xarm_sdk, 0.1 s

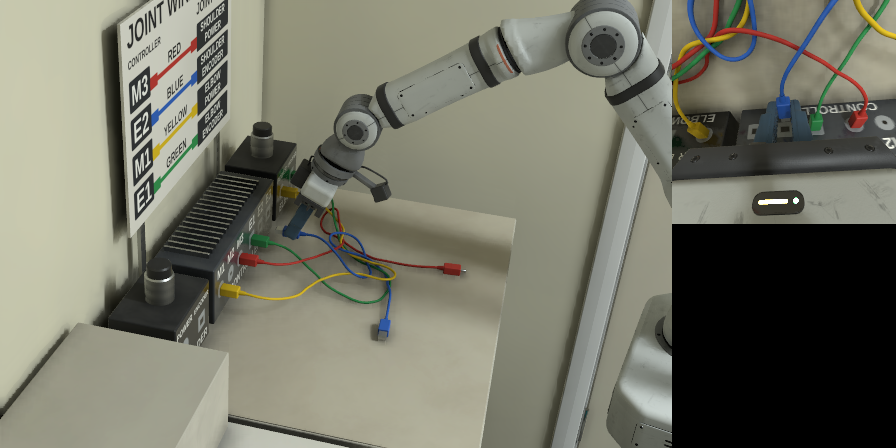R 716 159 55, 41 9 -91, -22 97 0, 15. Camera 103 1393 868, 35 -79 -50, -90 -43 6
arm.set_servo_cartesian([715.7, 159.1, 54.7, 179.9, 24.8, -167.2])
arm.set_gripper_position(114)

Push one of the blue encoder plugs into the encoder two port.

arm.set_servo_cartesian([720.4, 161.0, 54.6, 179.9, 24.7, -167.2])
arm.set_gripper_position(0)
